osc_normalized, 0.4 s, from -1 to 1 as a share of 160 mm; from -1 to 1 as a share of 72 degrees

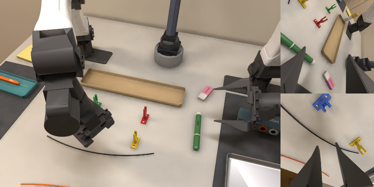R 412 -106 76, -8 23 -97, -87 46 18, 30. L 268 187 108, -4 -93 -37, -72 -23 66, 75. Camera 742 140 604, -66 -22 -72, -31 95 -1

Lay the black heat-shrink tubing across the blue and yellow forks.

[0.139, 0.118, -0.150, -0.029, -0.116, 0.422, 0.20, 0.000, 0.000, 0.000, 0.000, 0.000, 0.000, -1.00]
